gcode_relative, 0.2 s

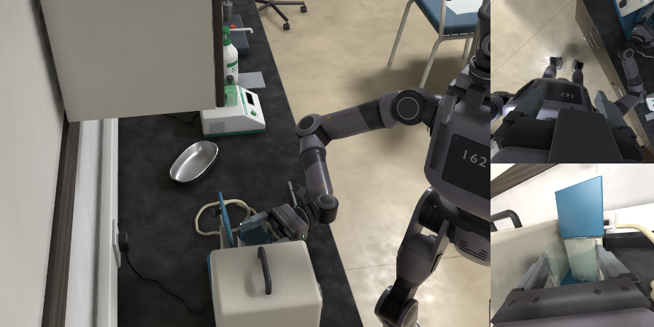R 551 -397 995, 92 -38 3, -38 -92 0, 86. L 276 -46 1330, 0 0 -100, 0 -100 0, 94. Camera 1410 218 2161, -60 -45 -66, -60 80 0

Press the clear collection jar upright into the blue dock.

T1 G91 G1 X0.2 Y-0.1 Z-5.2 A0.0 B0.0 C0.0 S76.0
